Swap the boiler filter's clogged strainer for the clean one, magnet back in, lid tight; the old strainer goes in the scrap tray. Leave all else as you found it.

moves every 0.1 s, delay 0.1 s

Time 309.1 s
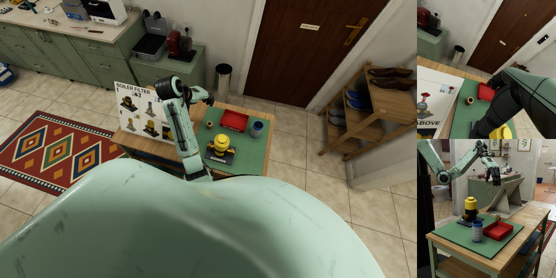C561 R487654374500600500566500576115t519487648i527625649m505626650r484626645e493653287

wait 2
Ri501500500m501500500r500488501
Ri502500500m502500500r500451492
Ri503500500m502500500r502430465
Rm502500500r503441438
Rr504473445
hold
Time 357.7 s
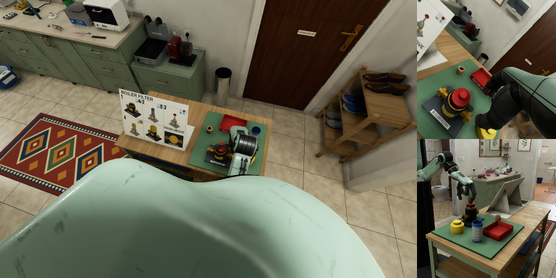C561 R531688345501600500511500599054t519519649i531593650m508593650r487548579e510665239

R476500502500498501500t500509500i500495500m500495500
R489501501t500503500i500496500m500496500
R497501500t500503500
Rt500503499i499497500m500496499
Rt500501500i499500500m500499500
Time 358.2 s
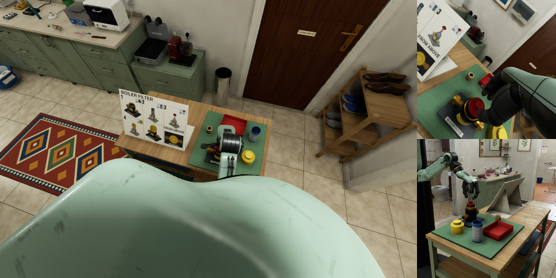C561 R519688346500600500508500600035t519528649i531582650m508583650r487548579e510665238

Rt500501500
Ri500501500
hold
R500505500
R500511500
R500513500
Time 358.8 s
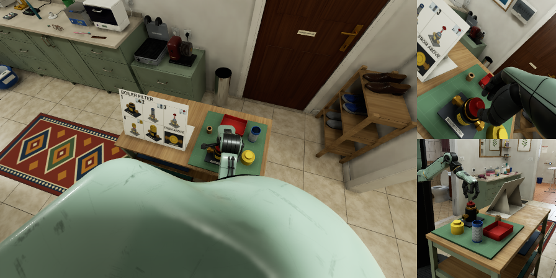C561 R519689346500600500508500600032t519530649i530582650m508581650r487548579e510665238

R500512500t500502500i500498500m500498500
R500511500t500506500i500495500m500495500
R500509500t500509500i500492500m500494500
R500505500t500505500i500495500m500494500
Rt500504500i500495500m500494500
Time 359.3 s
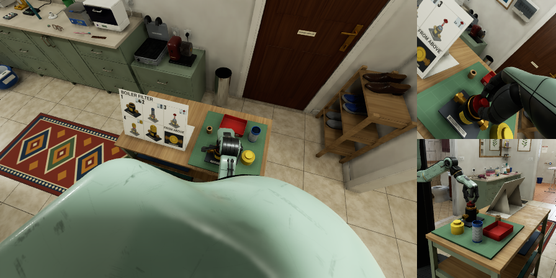C561 R519695346500600500508500600022t519535649i530577650m508577650r487548579e509665235

Rt500500499i500499500m500499500
Rt501511496i499494498m500495497r500500499
Rt502522492i499490496m500491495r500500496
Rt502522493i499489496m500490495
Rt503524492i498488496m499490496r500500496
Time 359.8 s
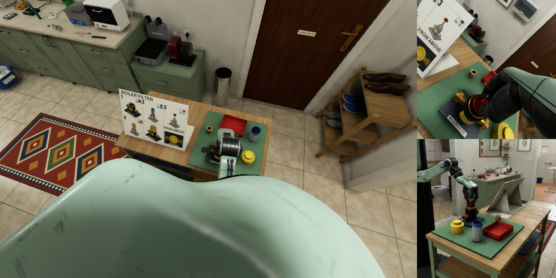C561 R519696346500600500508500600013t520541647i530573650m508572649r487549578e509665235

Ri498488496m499489495r500500497
R500498500t502522492r500500497
R500490500t502520493m500490496r500501497
R500480501t502519493m500491496r500501497
R500468501500499500500t502518494i497489496r500501497
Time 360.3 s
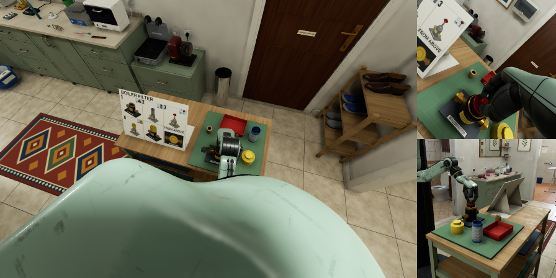C561 R519694346500600500508500600011t520542647i531573650m507572649r487549572e509665235

R500458501500498500500r500501497
R499453502t502519493i497488496
R498454507499498500500
R494462519499498500500i498488496r500502499
R489471531499498500500
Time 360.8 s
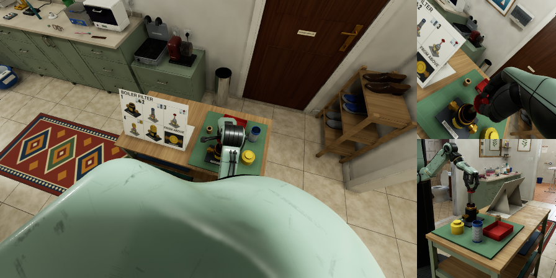C561 R519672348500600501506499600011t520542648i531573650m508572649r487550568e511665248

R486482541500498500500t501518494
R485491546500498500500
R484497546500498501500
R484501545501498501500
R485509544501498500500
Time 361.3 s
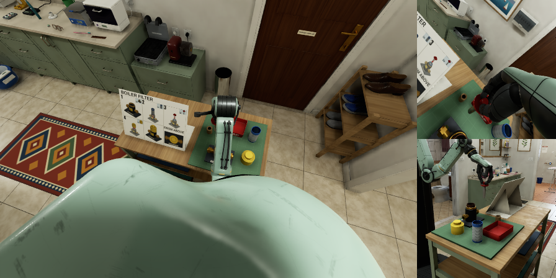C561 R511664369500600499502501600011t520542648i531573650m508572649r487552568e512660273

R487519541501498500500t502517494i498489496m500492497
R489530533501498500500
R492539523501498500500
R495542513502498500500
R498541505
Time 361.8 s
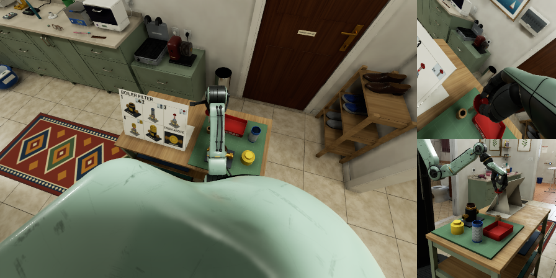C561 R505676389500600498498502600011t520542648i531573650m508572649r487552568e510656283

R500532500502499501500
R500522499
R501511499501500500500
hold
hold
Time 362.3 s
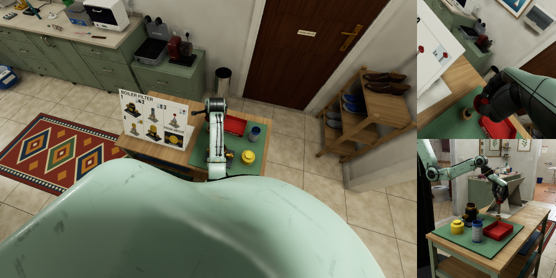C561 R504691391500600500496500600011t520542648i531573650m508572649r487552568e510658279

hold
R500506499
R500513499
R500517498
R500517499
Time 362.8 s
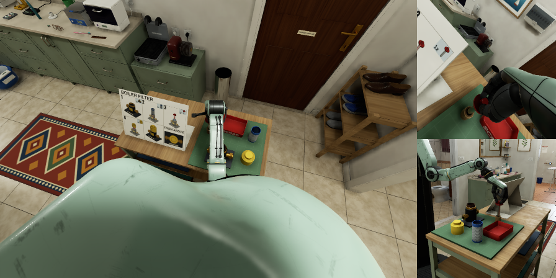C561 R504695391500600500496500600011t520542648i531573650m508572649r487552568e510658278

R500520499
R500521500
R500517499
R500511499
hold
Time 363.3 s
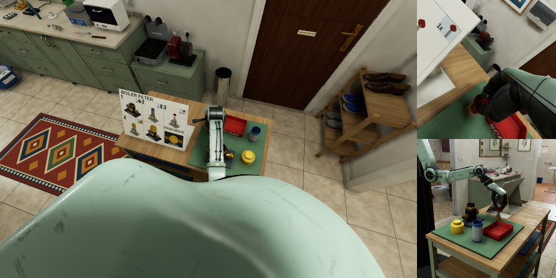C561 R504706391500600500496500600011t520542648i531573650m508572649r487552568e510659275

R500501500
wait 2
Rt501513496i498491497m500494498
R500500500500501500500t500504499i499497499m500498499
Rt500499500i500501500m500501500
hold
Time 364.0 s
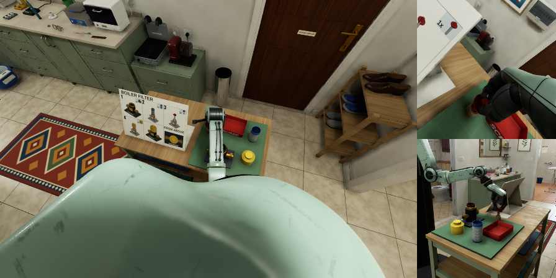C561 R504706391500600500497500600012t520541648i531573650m508572649r487552568e510659275

Ri500501500m500501500
Rt500499500m500501500
Rt500497500i500503500m500503500
Rt500496500i500504500m500505500
R501499500t500496500m500503500
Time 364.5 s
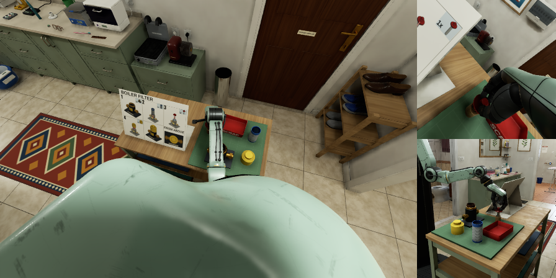C561 R504706391500600500497500600019t519538648i531576650m508575649r487552568e510659275

R501492500t500498500i500501500m500502500r500499502
R500483499500501500500t500498500m500501500r500497507
R502476493500502500500r500497508
R505474486500502500500t500497500i500502500m500503500r500498508
R509479474500503500500t500494501i500506500m501506500r500499505
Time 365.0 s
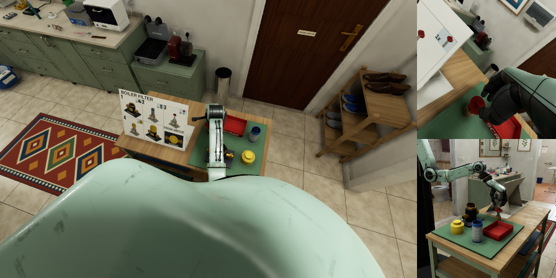C561 R505698388500600500499500600025t519534648i531578650m508578649r487549575e510659274

R513486463499503500500t500491501i500509500m501509500r500500503
R515493457499503500500t500489500i500510500m500510500r500500502
R515497456499503500500t500489500i500511500m500511500
R515500456499502500500t500488500i500511500m500511500
R515501456499502500500t500490500i500509500m500509500
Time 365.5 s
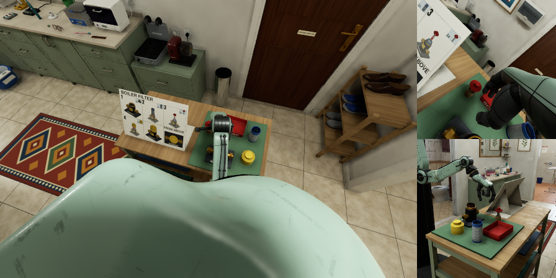C561 R512692368500600501504499600053t519520649i531593650m508593649r487549580e511664258

R514501458499503500500
R513501463
R510501473499501500500
R506500483499501500500
R503500492
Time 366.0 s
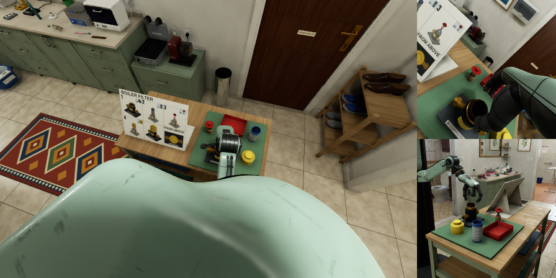C561 R518693349499600501508499600068t519512648i531599650m508600649r487549580e510665239

hold
hold
R500500500
hold
hold
R500506500
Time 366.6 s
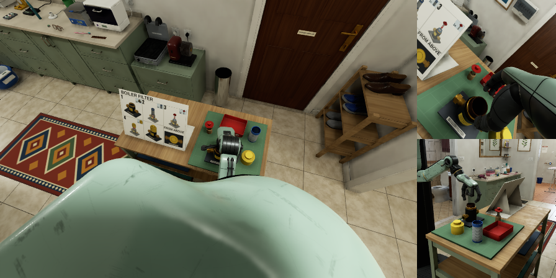C561 R519693347500600500508500600068t519512648i531600650m508600649r487549580e509665237

R500511500
R500513500
R501513500t500504500i500498500m500499500
R501511500t500507500i500495500m500495500
R500509499t500510500i500491500m500492500
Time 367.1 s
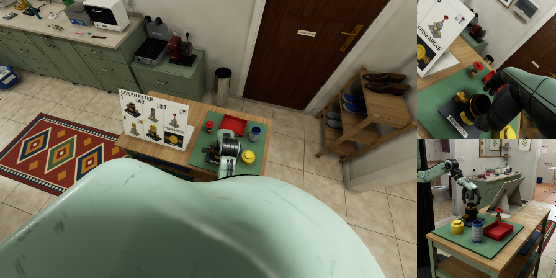C561 R519699347500600500508500600065t519514648i531599650m508599649r487549580e509665235

R500505500t500510500i500490500m500490500
R500502500t500502500i500499500m500499500
Rt501513498i499494499m500495499r500500498
Rt502527494i498488498m500489497r500500496
Rt503534490i498482496m499484495
